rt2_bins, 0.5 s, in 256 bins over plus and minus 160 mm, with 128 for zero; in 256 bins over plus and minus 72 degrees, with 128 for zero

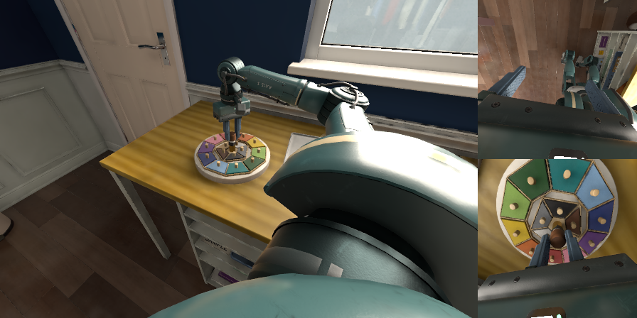R 435 -483 99, 1 0 -100, 35 94 1, 29. L 276 312 423, 0 0 -100, 0 -100 0, 110. Base. Head -52 40. Camera 81 -67 447, 47 -60 -64, -79 -61 0

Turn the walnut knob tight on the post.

0 128 127 128 128 128 35 255 128 128 128 128 128 128 0 128 128 128 128 128
